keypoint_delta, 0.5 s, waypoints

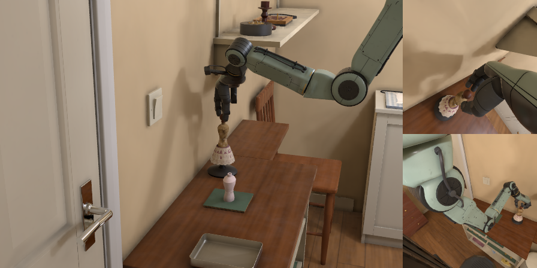R 80 494 1688, 0 100 0, -15 0 99, 40, tips 19 27 149, 31 86 150, 8 85 150, -13 49 78. Camera 713, 0 32 95, 100 -1 0

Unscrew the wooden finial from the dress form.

R500515504499500505500500496t500501500i500500500m500501500r500499501
